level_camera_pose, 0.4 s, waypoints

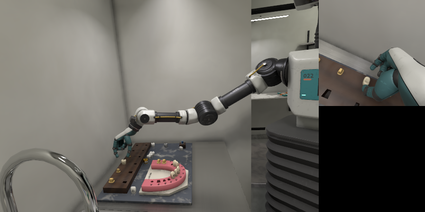R -221 402 877, -5 95 -31, -99 0 17, 25, tips 15 19 124, 15 75 125, 6 43 74, -10 41 66, -22 39 59. Base. Camera 486, -2 19 98, 100 9 0
R445600469495595469401500517025t500500500i500500500m500500500r500500500l500500500 B500500500

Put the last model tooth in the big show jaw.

R445601469495595469401500517025
